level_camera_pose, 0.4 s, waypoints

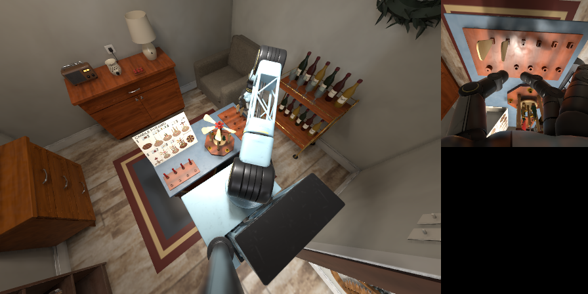R 200 965 942, -15 99 -6, 58 4 -81, 24, tips 0 -25 176, 30 122 159, 0 22 178, -30 116 164. Camera 1150, 0 87 49, 100 0 0
R550741485485599494558504419024t500500500i500500500m500500500r500500500

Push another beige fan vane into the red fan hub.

R550747496504600494559493419023i500503497r500504496
